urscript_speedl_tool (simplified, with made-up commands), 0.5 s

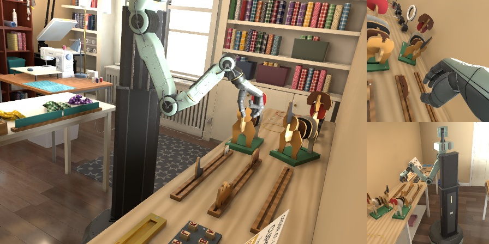R 341 347 1285, 7 99 -10, 99 -6 16, 26, tips 19 34 149, 31 79 150, 9 79 150, -13 49 80. Base. Camera 632, 3 31 95, 99 -11 0

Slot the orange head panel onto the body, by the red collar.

speedl(in_tool([-0.185, -0.112, 0.088, 0.03, 0.18, 0.41]), a=5)
rq_move(196)
set_thumb([0.000, 0.000, 0.000])
set_index([0.000, 0.000, 0.000])
set_middle([0.000, 0.000, 0.000])
set_ring([0.000, 0.000, 0.000])
set_base([0.000, 0.000, 0.000])
